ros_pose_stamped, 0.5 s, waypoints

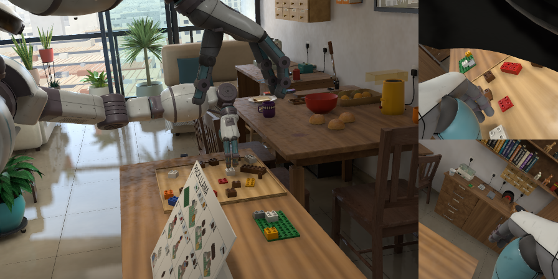R 600 -348 509, 0 0 -100, 100 0 0, 119, tips 21 -14 152, 30 130 154, 6 130 155. L 769 488 66, 0 -1 -100, 5 100 -1, 46, tips 21 -24 153, 33 -91 154, 10 -91 154. Base. Camera 391 -1149 684, 17 94 -30, 98 -21 -7
right_pose: {position: {x: 0.5999, y: -0.3481, z: 0.5088}, orientation: {x: -0.707, y: -0.707, z: 0.001, w: 0.000}}
right_gripper: {position: 0.1190}
right_thumb: {thumb_x: 0.0213, thumb_y: -0.0136, thumb_z: 0.1519}
right_index: {index_x: 0.0299, index_y: 0.1296, index_z: 0.1536}
right_middle: {middle_x: 0.0057, middle_y: 0.1303, middle_z: 0.1545}
left_pose: {position: {x: 0.7686, y: 0.4876, z: 0.0663}, orientation: {x: -0.025, y: -1.000, z: 0.006, w: 0.001}}
left_gripper: {position: 0.0464}
left_thumb: {thumb_x: 0.0210, thumb_y: -0.0244, thumb_z: 0.1532}
left_index: {index_x: 0.0333, index_y: -0.0912, index_z: 0.1543}
left_middle: {middle_x: 0.0095, middle_y: -0.0912, middle_z: 0.1544}
base: {forward: 0.0000, left: 0.0000, turn_left: 0.000}

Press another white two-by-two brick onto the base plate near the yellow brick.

right_pose: {position: {x: 0.5996, y: -0.3484, z: 0.5089}, orientation: {x: -0.707, y: -0.707, z: 0.000, w: 0.000}}
left_pose: {position: {x: 0.7666, y: 0.4880, z: 0.0583}, orientation: {x: -0.025, y: -1.000, z: 0.003, w: 0.001}}
left_gripper: {position: 0.0469}
left_thumb: {thumb_x: 0.0211, thumb_y: -0.0245, thumb_z: 0.1532}
left_index: {index_x: 0.0333, index_y: -0.0921, index_z: 0.1543}
base: {forward: 0.0000, left: -0.0001, turn_left: 0.000}
